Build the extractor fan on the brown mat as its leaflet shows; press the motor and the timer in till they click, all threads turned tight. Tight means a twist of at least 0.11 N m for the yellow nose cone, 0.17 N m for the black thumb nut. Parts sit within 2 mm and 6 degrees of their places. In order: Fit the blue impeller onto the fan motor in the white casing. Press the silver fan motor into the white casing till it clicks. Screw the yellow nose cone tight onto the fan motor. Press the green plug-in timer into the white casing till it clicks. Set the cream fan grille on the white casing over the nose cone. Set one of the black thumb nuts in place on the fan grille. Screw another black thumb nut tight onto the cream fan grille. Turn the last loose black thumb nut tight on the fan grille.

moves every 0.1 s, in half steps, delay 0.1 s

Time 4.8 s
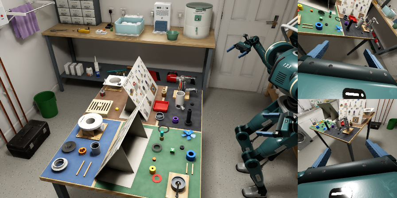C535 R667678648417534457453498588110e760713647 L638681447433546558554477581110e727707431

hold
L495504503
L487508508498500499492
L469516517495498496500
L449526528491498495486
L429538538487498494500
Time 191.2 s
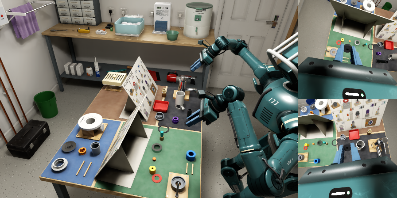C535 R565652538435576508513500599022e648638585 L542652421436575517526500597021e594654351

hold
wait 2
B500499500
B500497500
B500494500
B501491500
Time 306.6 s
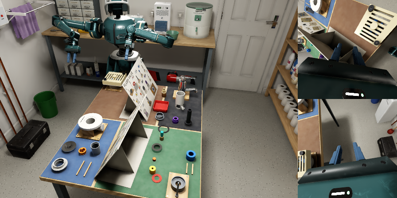C535 R351690637489575435402501518036e308636728 L461673618483583446479550584034e540655656

L515446473507430551500
L515444473506432552500
L515446473506436552500
L514452475506444546500
L510460480505454537500
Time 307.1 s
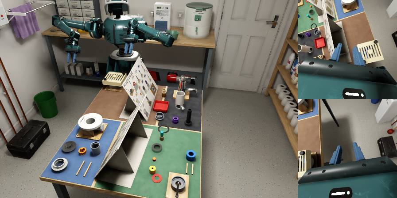C535 R351690637489575435402501518036e308636728 L465658610481578440416518551034e540653656

L506472487504466528500
L505484491503480518500
L504494495499492508500
L501498498499498502500
hold
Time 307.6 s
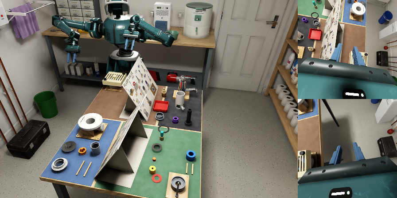C535 R351690637489575435402500518036e308636728 L467652608480576438405500531034e540653656

hold
hold
hold
hold
hold
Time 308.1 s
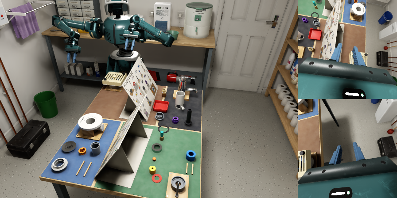C535 R351690637489575435402500518036e308636728 L467652608480576438405500531034e539653656

hold
hold
hold
hold
hold
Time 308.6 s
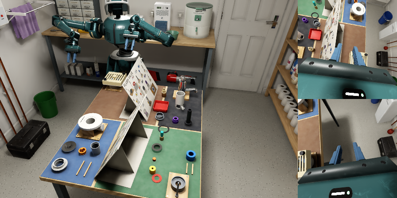C535 R351690637489575435402500518036e308636728 L467652608480576438405500531034e539653656

done
